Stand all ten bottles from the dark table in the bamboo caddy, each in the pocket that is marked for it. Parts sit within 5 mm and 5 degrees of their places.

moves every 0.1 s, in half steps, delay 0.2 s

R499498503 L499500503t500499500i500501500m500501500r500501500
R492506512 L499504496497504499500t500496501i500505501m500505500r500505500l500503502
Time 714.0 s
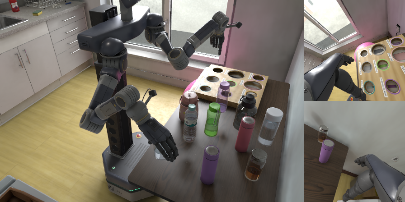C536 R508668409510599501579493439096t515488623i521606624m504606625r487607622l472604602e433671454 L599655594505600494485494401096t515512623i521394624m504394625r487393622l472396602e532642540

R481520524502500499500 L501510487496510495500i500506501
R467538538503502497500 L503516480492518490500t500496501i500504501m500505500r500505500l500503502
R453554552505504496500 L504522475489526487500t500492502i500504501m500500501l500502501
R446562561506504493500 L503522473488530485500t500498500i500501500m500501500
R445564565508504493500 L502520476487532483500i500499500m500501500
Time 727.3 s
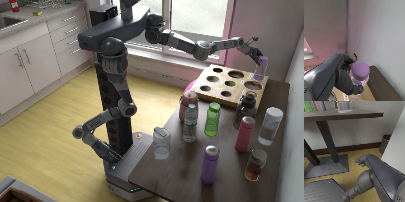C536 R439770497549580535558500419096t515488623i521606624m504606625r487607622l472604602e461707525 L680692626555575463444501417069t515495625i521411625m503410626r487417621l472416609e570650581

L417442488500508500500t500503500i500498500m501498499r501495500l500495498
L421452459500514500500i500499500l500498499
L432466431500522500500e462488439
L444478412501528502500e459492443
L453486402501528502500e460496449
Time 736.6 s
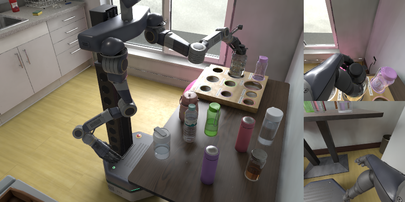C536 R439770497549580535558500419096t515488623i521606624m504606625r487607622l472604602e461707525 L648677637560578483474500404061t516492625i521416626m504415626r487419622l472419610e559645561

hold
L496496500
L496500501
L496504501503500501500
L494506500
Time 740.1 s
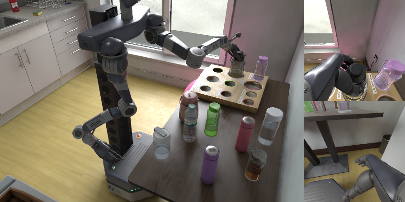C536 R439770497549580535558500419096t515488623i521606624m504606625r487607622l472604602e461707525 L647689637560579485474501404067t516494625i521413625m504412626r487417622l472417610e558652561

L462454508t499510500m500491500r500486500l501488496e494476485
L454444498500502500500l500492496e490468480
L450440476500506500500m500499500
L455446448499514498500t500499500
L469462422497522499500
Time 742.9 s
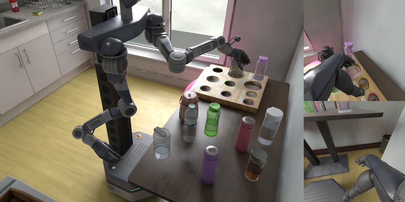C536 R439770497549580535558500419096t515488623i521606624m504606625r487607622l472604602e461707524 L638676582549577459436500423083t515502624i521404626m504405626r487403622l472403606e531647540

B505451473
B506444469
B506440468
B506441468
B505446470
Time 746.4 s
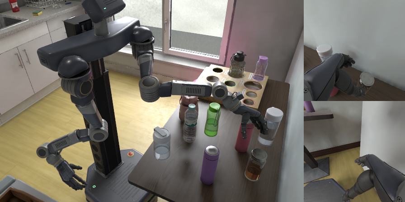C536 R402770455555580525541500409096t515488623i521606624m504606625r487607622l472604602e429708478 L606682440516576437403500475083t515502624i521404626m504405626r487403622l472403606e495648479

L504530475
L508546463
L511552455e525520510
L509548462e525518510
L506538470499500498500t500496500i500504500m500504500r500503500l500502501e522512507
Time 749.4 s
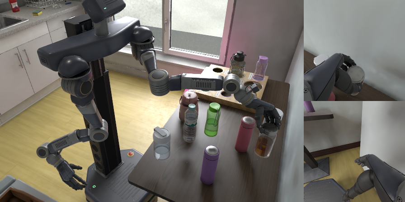C536 R402770455555580525541500409096t515488623i521606624m504606625r487607622l472604602e429707478 L618667437519577439404500471055t514488624i521419625m504418626r487425621l472423610e507639480

L529422577500482500500e525466510
L527432584500480500500e523470511
L524442593500478500500e521474509
L522456599503478501500e521480511
L519468604503478501500e521484511
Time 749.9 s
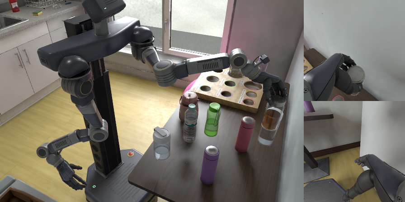C536 R402770455555580525541500409096t515488623i521606624m504606625r487607622l472604602e429708478 L628645459530577443412500453055t515488624i521419625m504418625r487426621l472423610e514627482

L518482606500478500500e523492511
L519492608500476500500e523498511
L517504609501476502500e524502512
L517514609501478502500e529508515
L518520604502478499500e529516515
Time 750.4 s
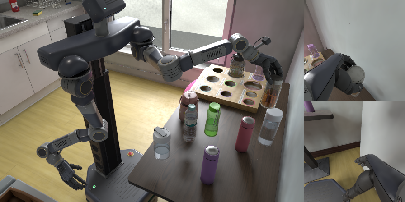C536 R402770455555580525541500409096t515488623i521606624m504606625r487607622l472604602e429707478 L634640485539578451422499437055t515488624i521419625m503418625r487426621l472423610e518625485

L519526602502478499500e534518517
L521532601500480500500e536516521
L521536601500480500500e536520523
Re501502502 L518542600501480502500e538524527
L519540597502480499500e538522528
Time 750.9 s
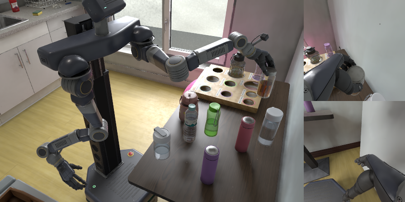C536 R402770455555580525541500409096t515488623i521606624m504606625r487607622l472604602e429707478 L640647513548578460437499423055t515488624i521419625m503418625r487426621l472423610e527628489

L519544596502482499500e540524532
L519542596502482499500e539522535
L519546596500482500500
L519546596500484500500
L518548594500486500500
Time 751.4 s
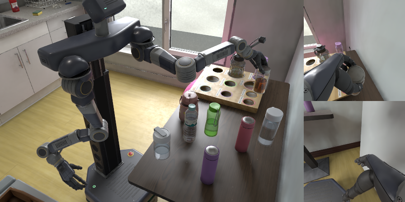C536 R402770455555580525541500409096t515488623i521606624m504606625r487607622l472604602e429708478 L647660540554579470452500413055t515488624i521419625m503418625r487426621l472423610e537635497

L519550591500488500500r500500501e539524552
L517552585500490500500e534522551
L513552574e529522549
L507550553r500499500e521522539
L502542527e508522521
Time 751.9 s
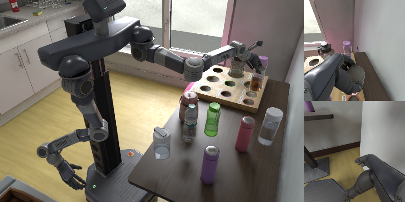C536 R402770455555580525541500409096t515488623i521606624m504606625r487607622l472604602e429708478 L653674566556579477463499407055t515488624i521419625m503418625r487426622l472423610e548642511

L498528507e500514506
L496508501
Lr500503499
hold
hold
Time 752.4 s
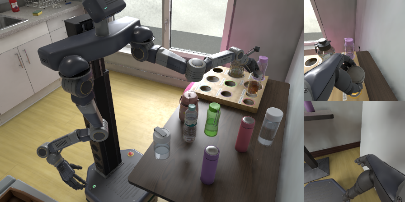C536 R402770455555580525541500409096t515488623i521606624m504606625r487607622l472604602e429707478 L655685573557579477463500407055t515488624i521419625m503418625r487425622l472423610e551646516

hold
hold
L494492496m501509499r501500500
hold
hold
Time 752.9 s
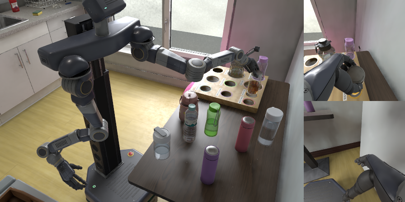C536 R402770455555580525541500409096t515488623i521606624m504606625r487607622l472604602e429707478 L655685574557579477463499407055t515488624i521419625m503418625r487426621l472423610e551646516

hold
hold
hold
hold
hold
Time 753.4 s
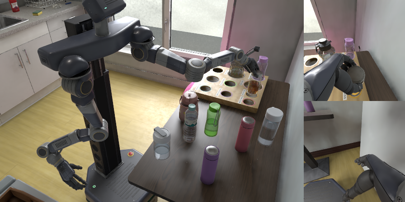C536 R402770455555580525541500409096t515488623i521606624m504606625r487607622l472604602e429707478 L655685573557579477463499407055t515488624i521419625m504418626r488426621l472423610e550646516

L497498499
L497502499
L498506501
L498506501
L496506501
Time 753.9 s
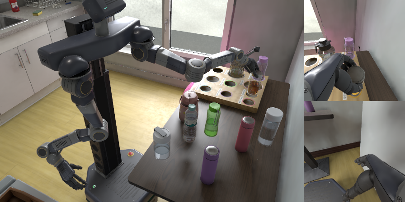C536 R402770455555580525541500409096t515488623i521606624m504606625r487607622l472604602e429707478 L655686573557579477463500407055t515488624i521419625m504418626r488426621l472423610e550646516

L496506500
L496506500
L496506500
L496506500
L496506500
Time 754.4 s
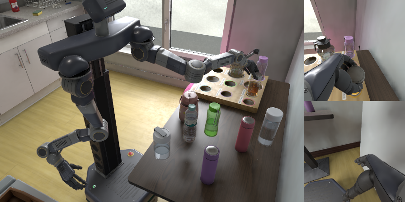C536 R402770455555580525541500409096t515488623i521606624m504606625r487607622l472604602e429707478 L655689573557579477463500407055t515488624i521419626m504418626r488426621l472423610e550648516

L497506499
L498506501
L496506501
L496506500
L496506500
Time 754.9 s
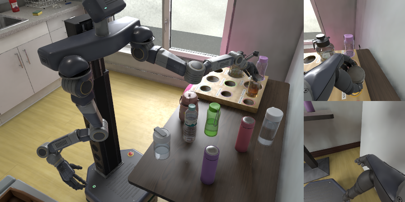C536 R402770455555580525541500409096t515488623i521606624m504606625r487607622l472604602e429707478 L655692573557579477463499407055t515488624i521419626m504418626r488426621l472423610e550650517

L496506500
L496506500
L497506499
L497506499
L496506501
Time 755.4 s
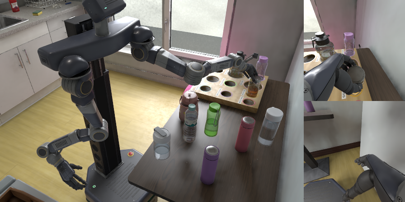C536 R402770455555580525541500409096t515488623i521606624m504606625r487607622l472604602e429707478 L655695573557579477463500407055t515488624i521419626m504418626r488426621l472423610e550652517

hold
hold
L496498500
hold
L497500499t502481498i499511499m501508498r499500500
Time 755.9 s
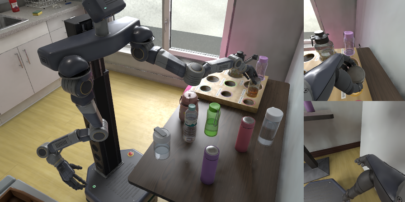C536 R402770455555580525541500409096t515488623i521606624m504606625r487607622l472604602e429707478 L655697573557579477463500407055t516488624i521419626m504418626r488426621l472423610e550653518

L496500501t501491499i499505499m500504499
L494498502t500501500i500499500m500499500r500499500
L494496502t499502500i500498500m500498500r501498500l500498500
L496494500t499503500i500497500m500497500r501496500l500496500
L491488503t499503500i500496500m500496500r500495500l500495500
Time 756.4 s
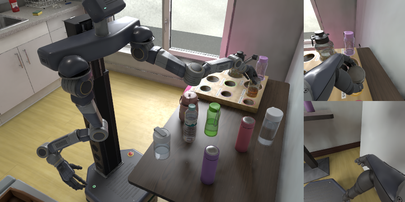C536 R402770455555580525541500409096t515488623i521606624m504606625r487607622l472604602e429707478 L655697573557579477463500407056t517489624i521418625m504418626r487426621l472423610e550653517

L483480506t499509500i500491500m500491500r500485500l500490500
L473468508t499511500i500490500m500490500r500483500l501488498e495478481
L464454507t499508500l501491498
L461446493500504500500t500503500l500493497
L460448472499508498500t500501500i500497500m500497500r500496500l499493497
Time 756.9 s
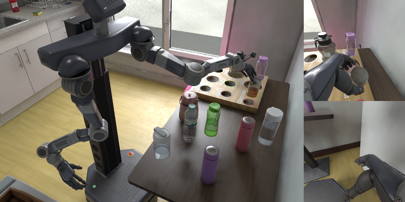C536 R402770455555580525541500409096t515488623i521606624m504606625r487607622l472604602e429708478 L651693574557579477463500407075t515499625i521409626m504409626r488411622l472411609e549650515

L466456444499518498500t500506500i500494501m500493500r499492500l499493497
L475464422497528499500i500494500l500493497e471478457
L483474415497534497500i500496500l499493497e474482465
L489482414497536497500l499493497e479486474
L494488415497536497500
